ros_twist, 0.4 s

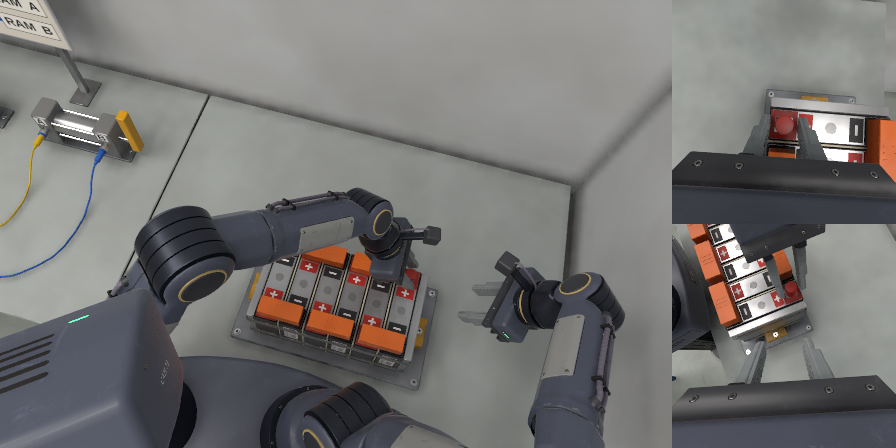R 287 -398 243, 23 44 -87, 89 -46 0, 45. L 359 -298 164, -7 -46 -88, -99 17 -1, 33. Base. Camera -4 -155 1099, 43 1 -90, 10 -99 4

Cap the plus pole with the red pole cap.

right_twist: {linear: {x: 0.000, y: 0.000, z: 0.000}, angular: {x: 0.00, y: 0.00, z: 0.00}}
right_gripper: {position: 0.045}
left_twist: {linear: {x: 0.000, y: -0.001, z: 0.029}, angular: {x: 0.00, y: 0.00, z: 0.00}}
left_gripper: {position: 0.045}
cmd_vel: {linear: {x: 0.000, y: 0.000}, angular: {z: 0.000}}
